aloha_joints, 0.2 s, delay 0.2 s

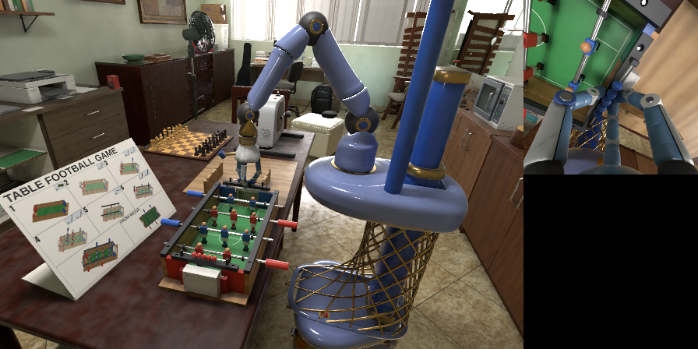R joints -5 29 18 121 -8 30 114, 422 152 107, -1 8 -100, 5 -100 -8, 8, tips 0 -17 146, 6 8 142, -6 8 142. Torso joints 537. Base. Camera 128 1042 620, 23 -86 -45, -96 -27 3
[-0.082, 0.512, 0.308, 2.110, -0.134, 0.529, 1.991, 0.06, 0.000, -0.017, 0.146, 0.006, 0.008, 0.142, -0.006, 0.008, 0.142, 0.537, 0.000, 0.000, 0.000]

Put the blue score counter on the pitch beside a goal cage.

[-0.086, 0.530, 0.301, 2.110, -0.137, 0.513, 1.991, 0.00, 0.000, -0.001, 0.138, -0.005, -0.002, 0.134, 0.005, -0.002, 0.134, 0.537, 0.000, 0.000, 0.000]
